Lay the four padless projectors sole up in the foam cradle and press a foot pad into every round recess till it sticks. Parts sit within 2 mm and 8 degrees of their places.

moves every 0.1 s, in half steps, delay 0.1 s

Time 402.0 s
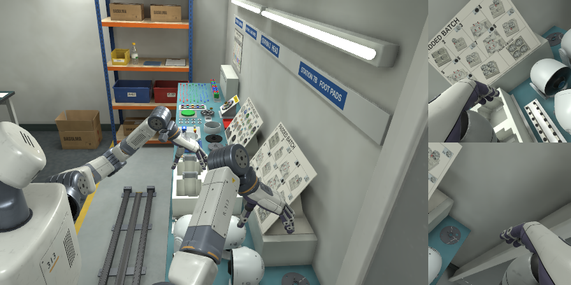C528 R535632395500600500600500507096t515488623i521606624m504606625r487607622l472604602e485616320 L480655494500600500400500492096t515512623i521394624m504394625r487393622l472396602e399663511

hold
R500496500 L500496500
R500488500e500488500 L500488500e500488500
R500476500e500476500 L500476500e500476500
R500462500e500462500 L500462500e500464500
R500452500e498454501 L500452500e501452502
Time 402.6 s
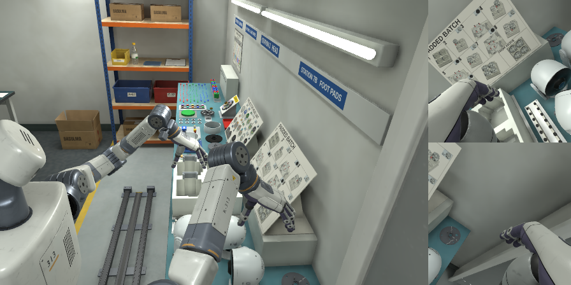C528 R535630395500600500600500507096t515488623i521606624m504606625r487607622l472604602e485614320 L480653494500600500400500492096t515512623i521394624m504394625r487393622l472396602e399661511

R500444500e498450504 L500444500e500444503
R500448500e498450501 L500448500e500446503
R498454501e500456500 L500454500e500454500
R500456500e500456500 L500456500e500456500
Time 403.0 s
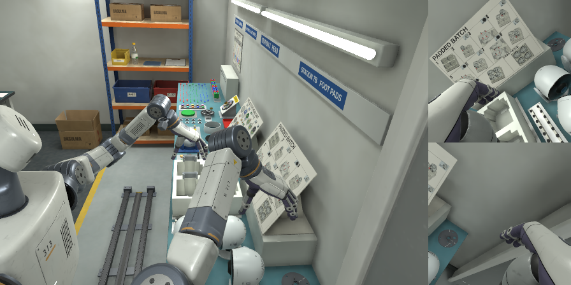C528 R535620395500600500600500507096t515488623i521606624m504606625r487607622l472604602e484605321 L480643494500600500400500492096t515512623i521394624m504394625r487393622l472396602e399651512

R500458500e500458500 L500458500e500458500
R500460500e500458500 L500460500e500460500
R500460500e500458500 L500460500e500460500
R500458500e500458500 L500458500e500458500
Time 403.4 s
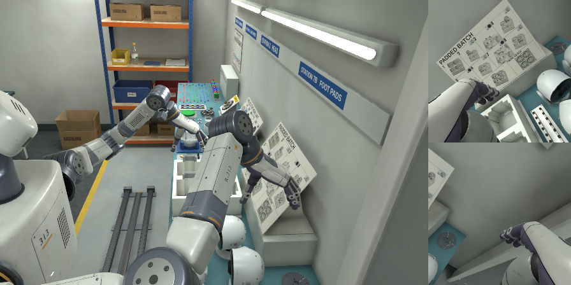C528 R535612395500600500600500507096t515488623i521606624m504606625r487607622l472604602e484596321 L480635494500600500400500492096t515512623i521394624m504394625r487393622l472396602e399643512

R500460500e502460499 L500460500e500460500
R500458500e500458500 L500456500e500458500
R500458500e500458500 L500458500e500458500
R500458500e500458500 L500458500e500458500
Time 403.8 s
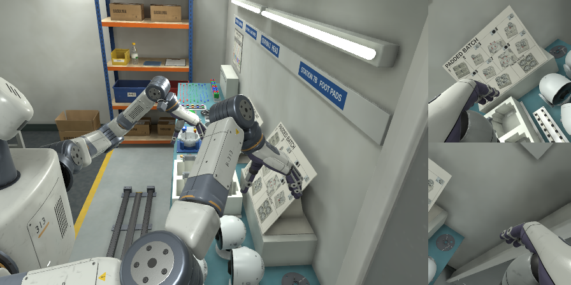C528 R535604395500600500600500507096t515488623i521606624m504606625r487607622l472604602e484588321 L480626494500600500400500492096t515512623i521394624m504394625r487393622l472396602e399635512

R500458500e500458500 L500458500e500458500
R500458500e500458500 L500458500e500458500
R500458500e500458500 L500458500e500458500
R500458500e500458500 L500460500e500460500
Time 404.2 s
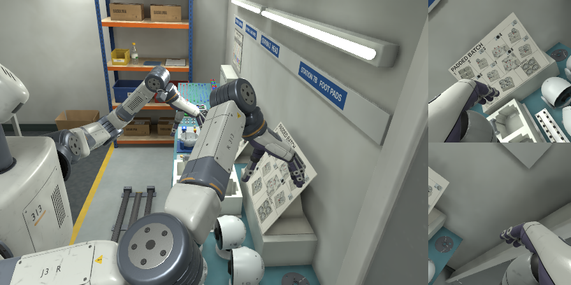C528 R535596395500600500600500507096t515488623i521606624m504606625r487607622l472604602e484580321 L480618494500600500400500492096t515512623i521394624m504394625r487393622l472396602e399626512

R500460500e500458500 L500460500e500460500
R500464500e502462499 L500464500e500464497
R500472500e502466496 L500472500e499472496
R500484500 L500484500e499484496
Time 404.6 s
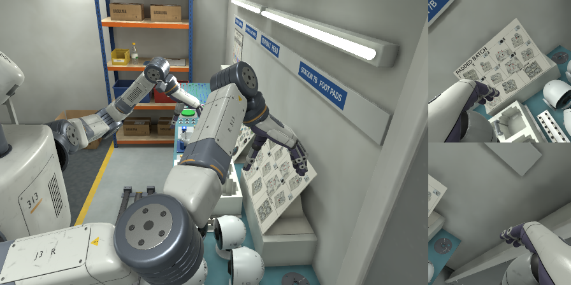C528 R535588395500600500600500507096t515488623i521606624m504606625r487607622l472604602e484572321 L480611494500600500400500492096t515512623i521394624m504394625r487393622l472396602e399619512

hold
hold
hold
hold
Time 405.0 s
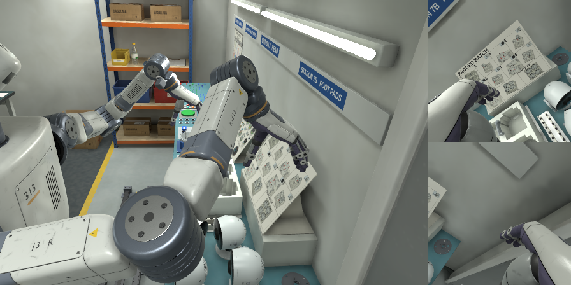C528 R535586395500600500600500508096t515488623i521606624m504606625r487607622l472604602e485570320 L480609494500600500400500492096t515512623i521394624m504394625r487393622l472396602e399617511

hold
Li500499500
Lt500505498i500494497m500497498r500499500
Lt499512494i500487493m500490494r500494497l500497498
Lt499518489i500481488m500486491r500490494l500493495
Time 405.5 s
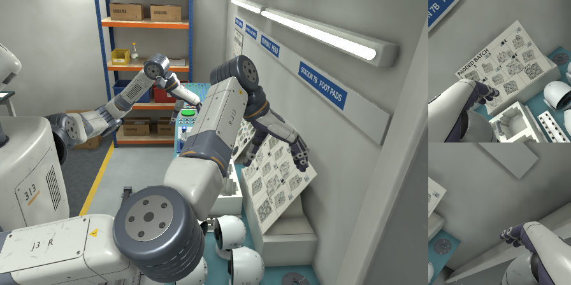C528 R535586395500600500600500507096t515488623i521606624m504606625r487607622l472604602e485570320 L480609494500600500400500492096t515514622i521393624m504392624r487392621l472396602e399617511

Lt502520485i500481486m500480485r500481487l498485488
Lt499513490i500486488m500486489r500486489l498484486
Lt500506493i500492492m500490492
Lr500493494
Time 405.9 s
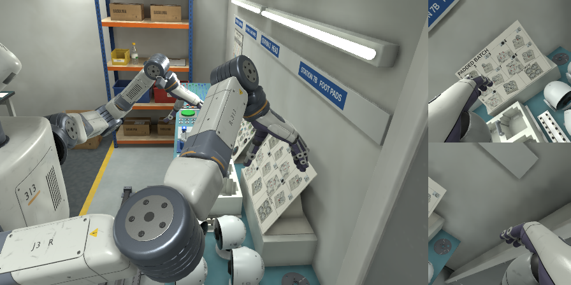C528 R535586395500600500600500507096t515488623i521606624m504606625r487607622l472604602e485569320 L480609494500600500400500492096t515535608i521372609m504372610r487375609l470380590e399617511

Ll499496495
Ri500501500
Rt500495498i500506497m500503498r500501500
Rt499488494i500512494m500510494r500506497l500503498
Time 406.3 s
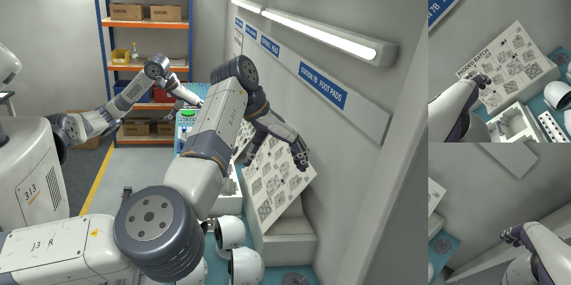C528 R535586395500600500600500507096t515488623i521606624m504606625r487607622l472604602e485569320 L480609494500600500400500492096t515536606i521370607m504370608r487369605l469376585e399617511

Rt499481489i500519488m500518489r500510494l500507495
Rt501480485i500520486m500518487r500519487l498515488
Rt498487489i500514489m500511491r500515489l498516486
Rt501495494i500508492m500508493
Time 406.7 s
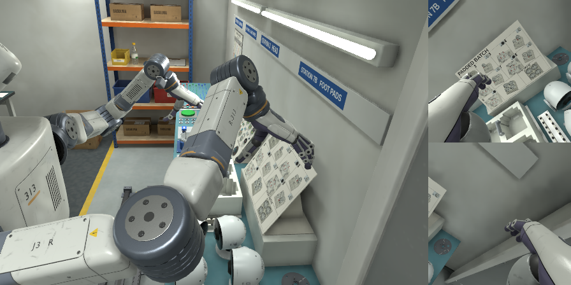C528 R535586395500600500600500507096t515467610i521625613m504625613r487621613l471614595e485569320 L480609494500600500400500492096t515536606i521370607m504370608r487369605l469376585e399617511

Rt500498497r500507494
Rt501499499l499504495
R499506496500498500500
R496526483500488500500
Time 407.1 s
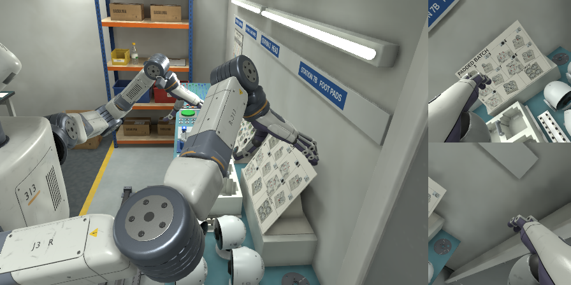C528 R535586395500600500600500508096t515464606i521630607m504630608r487630605l470623586e485569320 L480609494500600500400500492096t515536606i521370607m504370608r487369605l469376585e399617511

R494550464498478501500
R490572444497466503500
R488586432498460504500
R484594427498456504500
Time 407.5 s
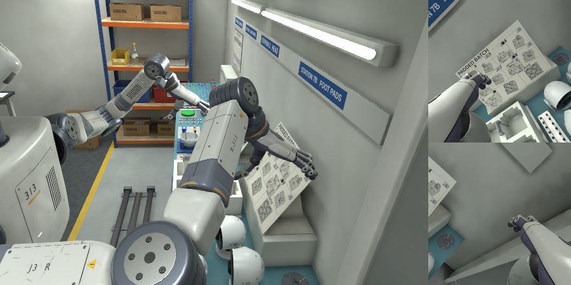C528 R534596388499600499597501524096t515464607i521630607m504630608r487631605l469624585e486576311 L480609495500600500400500492096t515536606i521370607m504370608r487369605l469376585e399617511

R484596427498456504500
R484596430497454503500
R484596430497454503500e469564409
R484596430498454504500e463558414
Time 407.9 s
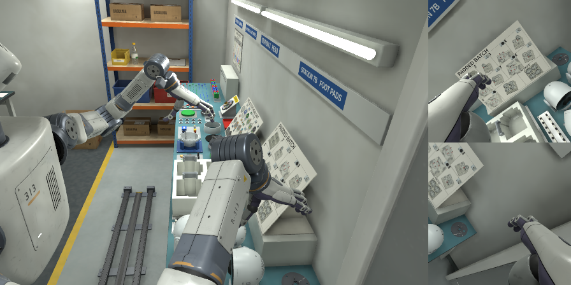C528 R531615374498600497586503551096t515464607i521630607m504630608r487631605l469624585e483591291 L480609494500600500400500492096t515536606i521370607m504370608r487369605l469376585e399617511

R486594429498456504500e461554424
R486594429498456504500e457552429
R486594429497456503500e456550437
R484596430497456503500e455544442
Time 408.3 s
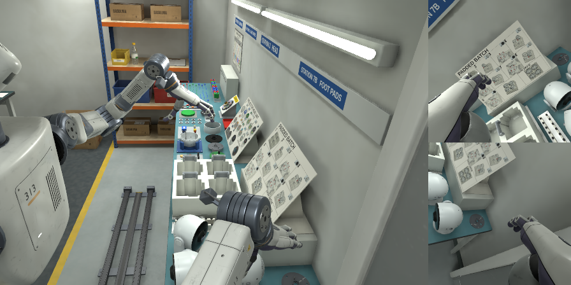C528 R528633360498600494567506574096t515464607i521630607m504630608r487631605l469624585e476601276 L480609494500600500400500492096t515536606i521370607m504370608r487369605l469376585e399617511

R484596430497456503500
R484596430498456504500
R486596429498454504500
R487594431497456503500
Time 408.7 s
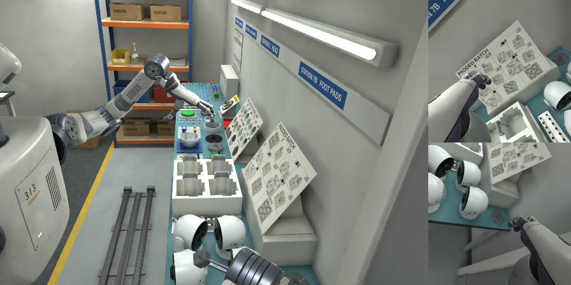C528 R525651347498600492542508590096t515464607i521630607m504630608r487631605l469624585e468610266 L480609494500600500400500492096t515536606i521370607m504370608r487369605l469376585e399617511

R487590433497458503500
R487574446498464501500
R490554459498474501500
R493528479498486501500
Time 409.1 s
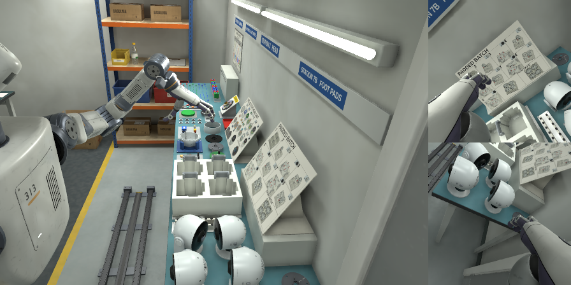C528 R522667335499600490517510598096t515464607i521630607m504630608r487631605l469624585e462616262 L480609494500600500400500492096t515536606i521370607m504370608r487369605l469376585e399617511

R499510493
hold
hold
hold
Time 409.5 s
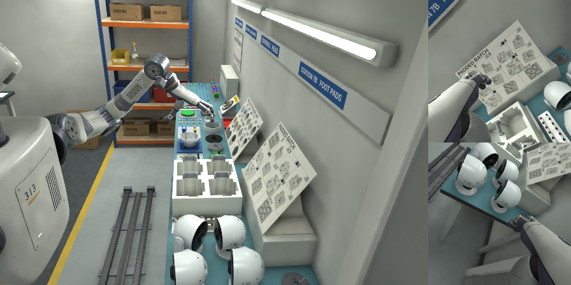C528 R522669333499599490513510599096t515464607i521630607m504630608r487631605l469624585e461617261 L480609494500600500400500492096t515536606i521370607m504370608r487369605l469376585e399617511

B500506507
B500520521
B500536539
B500548551
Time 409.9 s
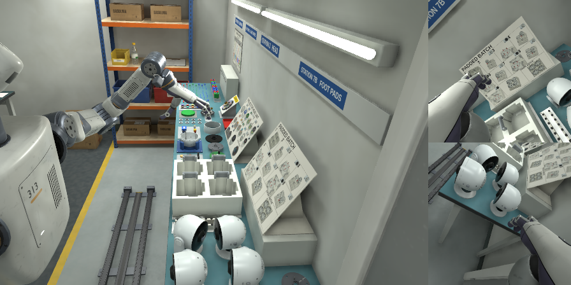C528 R523670342499600491509510599096t515463606i521630607m504630608r487631605l469624585e463617266 L475608500500600501401500489096t515536606i521370607m504370608r487369605l469376585e396617515

B502551555
B504545548
B504531533
B502513515
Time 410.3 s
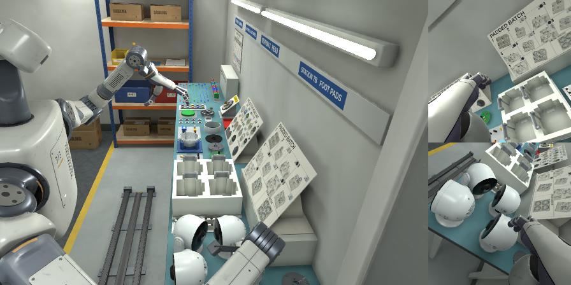C528 R524669387501599488495512599096t515463606i521630607m504630608r487631605l469624585e477617300 L453610538501600499403500474096t515536606i521370607m504370608r487369605l469376585e373617535

hold
hold
hold
hold
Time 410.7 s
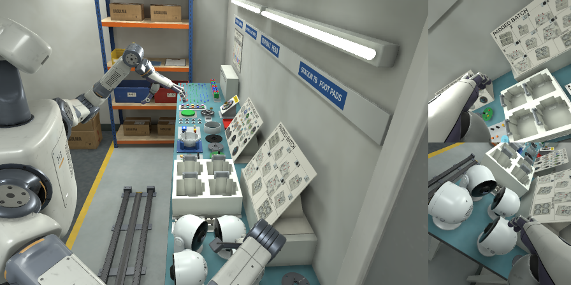C528 R525670387501599490494510599096t515463606i521630607m504630608r487631605l469624585e479617306 L452608536500600500404500473096t515536606i521370607m504370608r487369605l469376585e369617538

hold
hold
hold
hold
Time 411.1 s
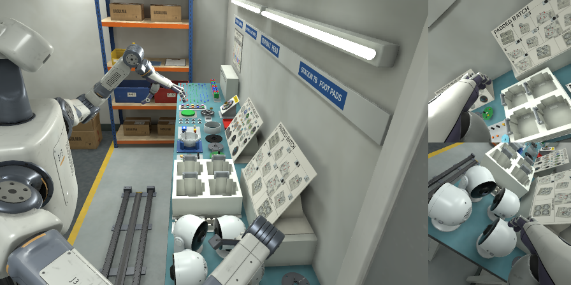C528 R524669389501599489493511599096t515463606i521630607m504630608r487631605l469624585e479617306 L451609539500600500404500473096t515536606i521370607m504370608r487369605l469376585e369617538

hold
hold
hold
R506502529
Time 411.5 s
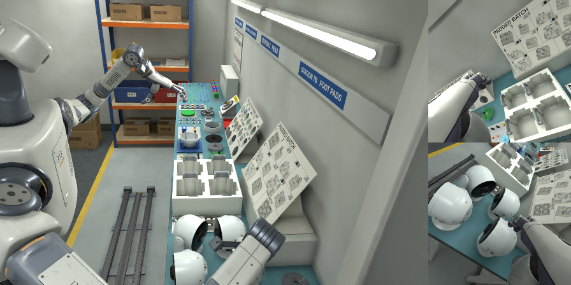C528 R525669388501599490493510599096t515463606i521630607m504630608r487631605l469624585e479617306 L452609538500600500404500473096t515536606i521370607m504370608r487369605l469376585e369617538

R511506558
R518512591
R522514612
R523516623
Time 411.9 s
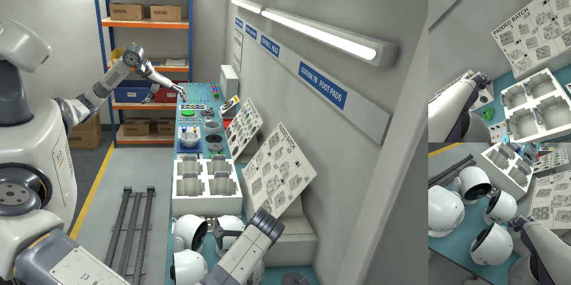C528 R527671400500599490493510599096t515463606i521630607m504630608r487631605l469624585e483619314 L452608537500600500404500473096t515536606i521370607m504370608r487369605l469376585e369617538

R522522622
R517546600e520514600
R513568569
R508578535
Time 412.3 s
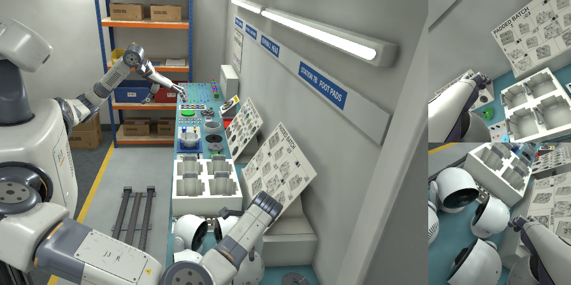C528 R530675420500599489493511599096t515463606i521630607m504630608r487631605l469624585e489622334 L452609538500600500404500473096t515536606i521370607m504370608r487369605l469376585e369617538

R503570513
R502546499
hold
hold
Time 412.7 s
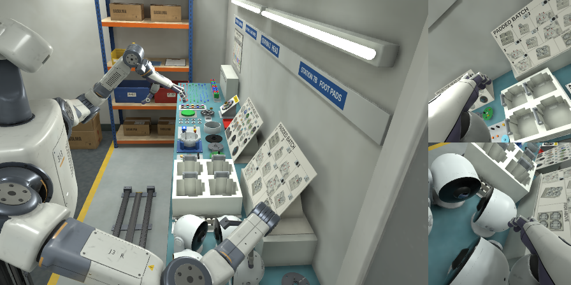C528 R532688424500599489493511599096t515463606i521630607m504630608r487631605l469624585e488627342 L452609538500600500404500473096t515536606i521370607m504370608r487369605l469376585e369617538

hold
R500500500
R500512500
R500530497
R500552497
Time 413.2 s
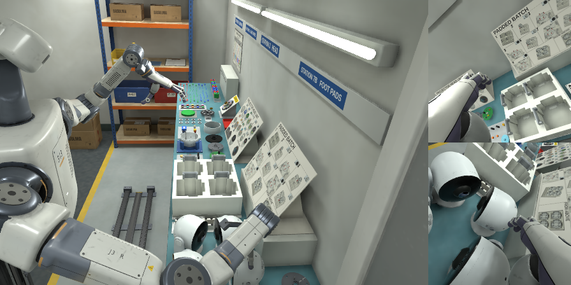C528 R532689424501599490493510599096t515463606i521630607m504630608r487631605l469624585e487627341 L452609538500600500404500473096t515536606i521370607m504370608r487369605l469376585e369617538

R500564497
R499566498
R500554500
R500536500
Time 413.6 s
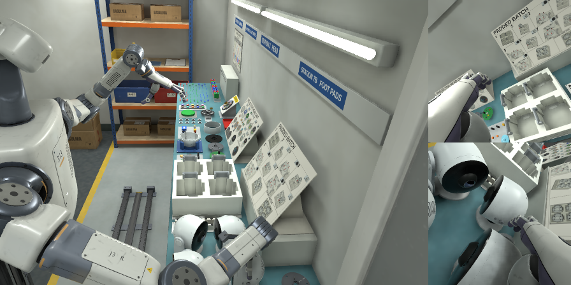C528 R532701424500599489493511599096t515463606i521630607m504630608r487631605l469624585e485632344 L452609538500600500404500473096t515536606i521370607m504370608r487369605l469376585e369617538

R500516500
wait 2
R500500500
hold
Rt500508507i500487510m500488510r500487510l502489511
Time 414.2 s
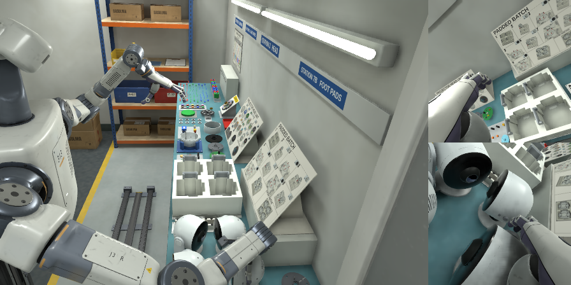C528 R532705424501599490493510599096t515463606i521630607m504630608r487631605l469624585e484634346 L452609538500600500404500473096t515536606i521370607m504370608r487369605l469376585e369617538

Rt500512509
Rt500511509i500487510m500487510r500487510l502488511
Rt500504504i500495504m500487508r500488508l500490508
Rt500500499i500496501m500498500r500496503l500501499
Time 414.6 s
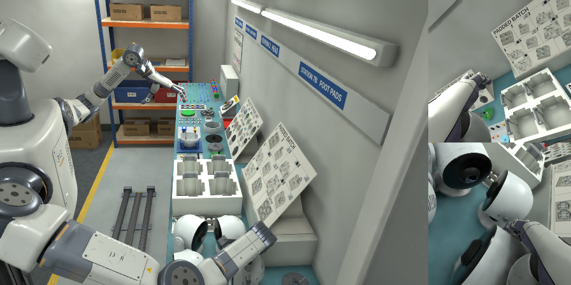C528 R532704424501599490493510599096t515471614i521621616m504620618r487618615l472609599e484634346 L452609538500600500404500473096t515536606i521370607m504370608r487369605l469376585e369617538

Rt500509503i500492503m500497499r500497501
R502504496497500500500t500521508i500488504m500496498r500501499
Rt500524510i500487505m500494501r501498500
Rt500519507i499481507m500487504r501495502l500497502
